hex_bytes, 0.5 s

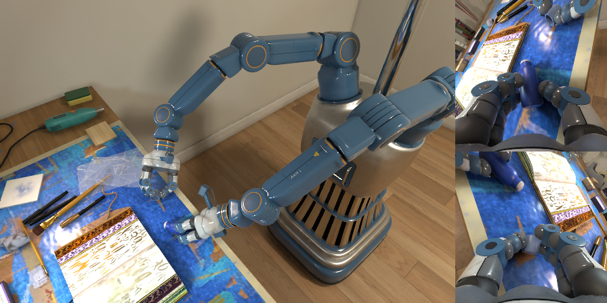R -225 689 523, -14 58 -80, -89 -43 -15, 13, tips 0 -18 116, 15 13 116, -15 22 118. L -125 690 405, -83 54 10, 41 48 77, 20, tips 0 22 116, 15 -19 116, -15 -24 118. Camera 718, -2 71 70, 100 3 0

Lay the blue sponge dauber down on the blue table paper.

8138137F4800800800DBE8007BA81580082180A7EC8958328147FB7FA800800800CB78008598168037BF80F7E6780833
